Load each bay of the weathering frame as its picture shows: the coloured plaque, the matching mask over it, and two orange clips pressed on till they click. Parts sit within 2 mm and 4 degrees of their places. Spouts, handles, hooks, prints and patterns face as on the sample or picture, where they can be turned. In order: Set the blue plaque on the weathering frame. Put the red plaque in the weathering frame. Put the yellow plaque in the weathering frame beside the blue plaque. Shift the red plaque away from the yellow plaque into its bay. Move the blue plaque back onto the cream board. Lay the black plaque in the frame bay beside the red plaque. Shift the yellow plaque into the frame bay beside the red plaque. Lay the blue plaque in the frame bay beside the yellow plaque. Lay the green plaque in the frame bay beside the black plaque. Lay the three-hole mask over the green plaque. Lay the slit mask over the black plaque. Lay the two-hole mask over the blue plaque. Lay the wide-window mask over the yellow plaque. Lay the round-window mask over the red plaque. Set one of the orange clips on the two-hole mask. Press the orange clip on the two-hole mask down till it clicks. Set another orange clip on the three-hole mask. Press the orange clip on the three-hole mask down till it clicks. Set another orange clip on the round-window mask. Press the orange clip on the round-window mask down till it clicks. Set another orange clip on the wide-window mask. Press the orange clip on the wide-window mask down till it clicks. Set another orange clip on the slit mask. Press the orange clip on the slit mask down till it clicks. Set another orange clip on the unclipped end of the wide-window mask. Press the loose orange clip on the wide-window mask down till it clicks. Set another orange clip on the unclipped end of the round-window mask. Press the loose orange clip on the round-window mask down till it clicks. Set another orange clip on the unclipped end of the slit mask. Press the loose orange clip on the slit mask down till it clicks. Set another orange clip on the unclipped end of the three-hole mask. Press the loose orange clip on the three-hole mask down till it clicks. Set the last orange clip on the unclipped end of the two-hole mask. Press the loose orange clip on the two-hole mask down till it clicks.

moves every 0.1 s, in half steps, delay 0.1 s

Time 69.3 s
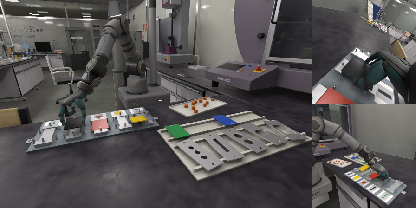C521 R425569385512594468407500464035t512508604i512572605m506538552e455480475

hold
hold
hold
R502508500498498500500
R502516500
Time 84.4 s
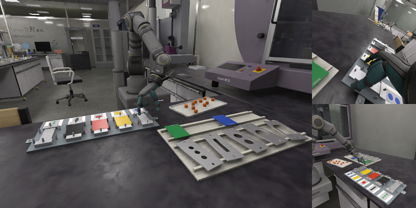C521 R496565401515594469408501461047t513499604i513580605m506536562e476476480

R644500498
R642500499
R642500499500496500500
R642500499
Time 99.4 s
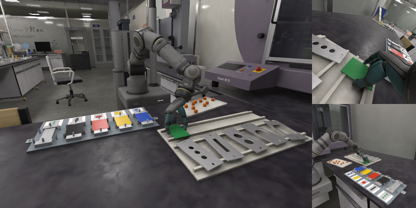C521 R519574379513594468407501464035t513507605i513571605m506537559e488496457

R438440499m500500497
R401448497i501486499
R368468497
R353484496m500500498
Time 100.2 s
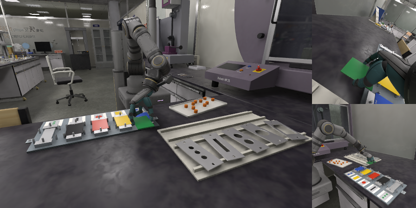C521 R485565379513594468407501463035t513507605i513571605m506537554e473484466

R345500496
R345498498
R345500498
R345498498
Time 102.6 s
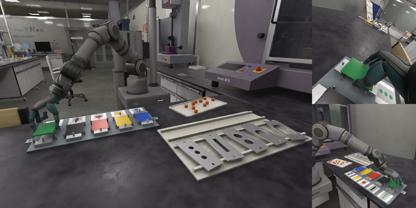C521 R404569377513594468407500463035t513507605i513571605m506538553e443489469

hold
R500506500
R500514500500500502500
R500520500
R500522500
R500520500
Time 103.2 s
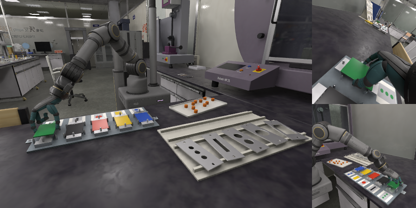C521 R404571377512594468407500463035t513507605i513571605m506538553e443489469

R502518500
R502514500
R500512500
hold
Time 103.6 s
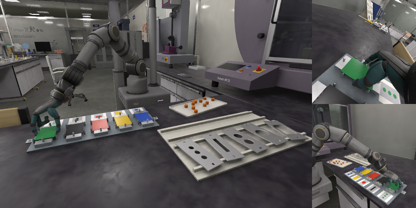C521 R404574377512594468407499463035t513507605i513571605m506538553e444490467

hold
hold
R500498500
R498496500
hold
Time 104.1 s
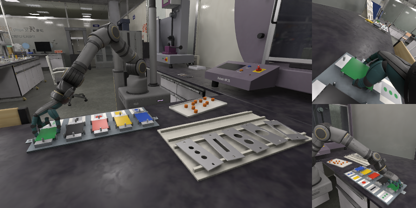C521 R404575377512594468407500463035t513507605i513571605m506538553e444490467

hold
R500500500
R500502500
hold
hold
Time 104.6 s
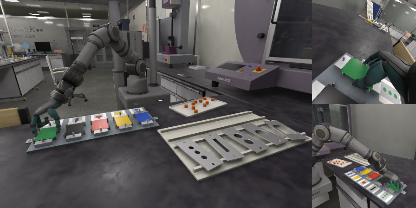C521 R404575377512594468407499463035t513507605i513571605m506538553e443490467

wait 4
Rt501507500i500493500
Rt499500500i500499500
Rt500499500i500501500
Rt500498500i500502500
Rt500498500i500502500
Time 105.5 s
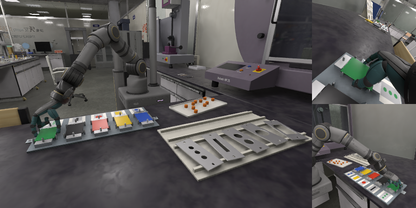C521 R404575377512594468407500463038t513505605i513573605m506538553e443490467

Rt500497500i500503500
Rt500495500i500505500m500499504
Rm500500505
R502500500i500503500m500500506
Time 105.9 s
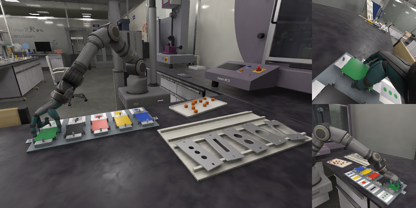C521 R404575377512594468407500463043t513501605i513577605m506537554e443490467

Rm500500505
R502494500m500500504
R500480500m500499503
R500466500
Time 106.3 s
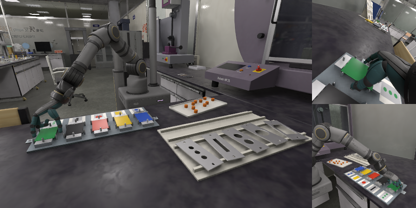C521 R404574377512594468407499463046t513499605i513579605m506537561e444490467

R500456500
R500460500
hold
hold
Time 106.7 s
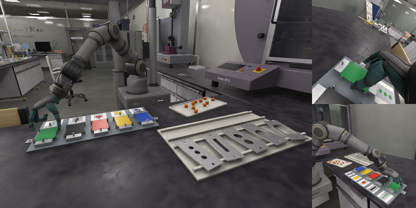C521 R404568377512594468407499464046t513499605i513579605m506536562e443489470

hold
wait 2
Ri500501500m499500501
Rt500498500i501503500m499501510
Rt500494500i503507500m498510528
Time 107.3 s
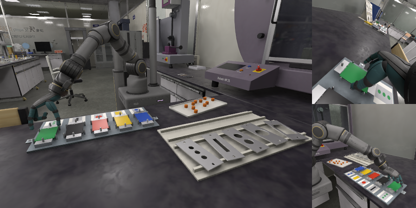C521 R404568377512594468407500463046t513499605i513580605m505536562e443488470

Rt500492499i505508499m498534540
Rt500493499i504507499m499550533
Rm500538517
Rt500497499m501523502
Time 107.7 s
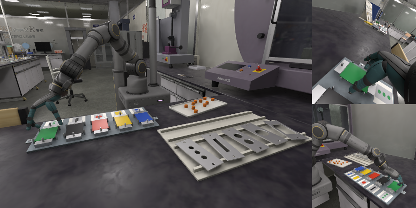C521 R404568377512594468407500463077t513491604i517589604m503573605e443488470

Rm500511499
hold
hold
hold
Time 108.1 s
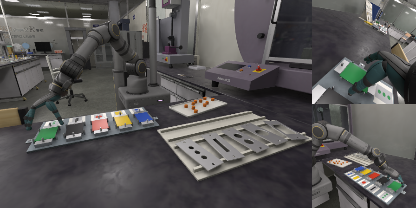C521 R404568377512594468407500463081t513489603i517588604m503589605e443488470

R527492493496498499500t500506501i500498500m500498500
R554486487493496498500t500510501i500495501m500495500
R594484479489494497500t500509501i500495501m500495500
R621488475485492496500m500495500
R639494471482490494500i501501499m500495500
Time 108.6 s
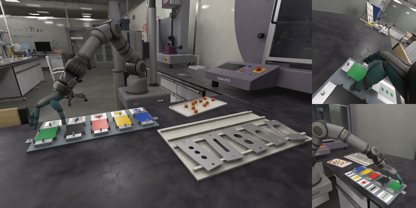C521 R410566376513593466407499462073t513497604i517581607m503585605e446486470

R647498469480490493500i501503498m500495500
R649500468480490493500i500503498
R651500470480490493500i500504498
R651500470480490493500t500503500i500506498
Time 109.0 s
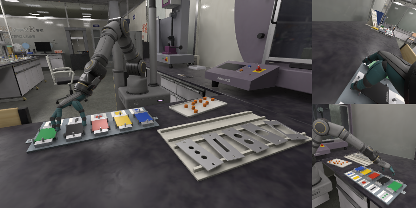C521 R432565371518588457410498457068t513499604i518579607m503580605e456483469

R651500470480490493500t500508501i500503499m500498500
R651500468480490493500t500500501i500503498m500499500
R649500468480492493500t500498500i500503498m500501500
R649500468480492493500i500503498m500501500e533518476
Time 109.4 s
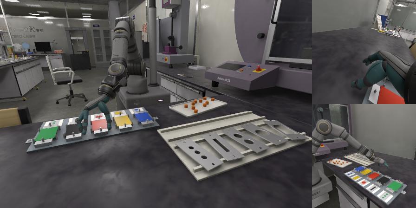C521 R456565365524583449412496453063t513503605i517579607m504578605e465483467

R651498468479490491500i500504498
R649500468480490493500i500504498
R651500468478490493500i501504498
R651500468478490493500t500505500i500505499m500498500
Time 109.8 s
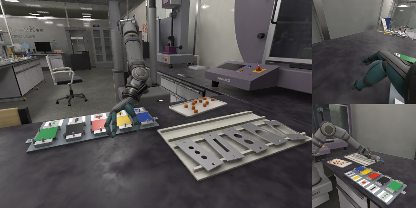C521 R480565360529576442414494449067t513500605i517579607m503579605e470486463

R651500468480490493500t500510501i500501500m500496500
R649500468480490493500t501515500i500497500m500495500
R647500469480490493500t500496500i500500499m500502500
R641504470480490493500i500499498m500503500
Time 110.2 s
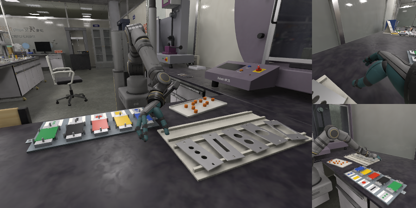C521 R504565355535568435417491445058t513508605i517580607m504576605e478493458

R631506472482492494500
R604512477486494495500
R574518484489496497500
R541522492
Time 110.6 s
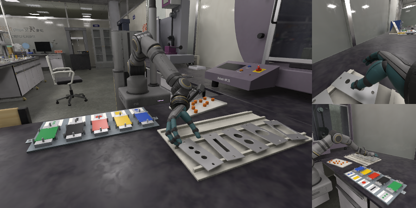C521 R525565350540560431419489443066t513500605i517579605m504579605e487502453

R519522495
hold
hold
hold
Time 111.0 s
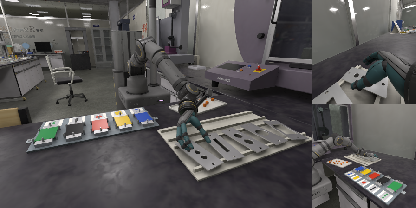C521 R531569349542557429419488442067t513500605i517579605m503579605e490507451

hold
R498500500
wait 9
R496512499
R494524499
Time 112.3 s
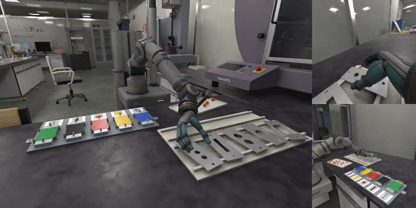C521 R531569349542557429419488442067t513500605i517579605m503579605e490507451

R494532499
R496528501
R498518500
hold
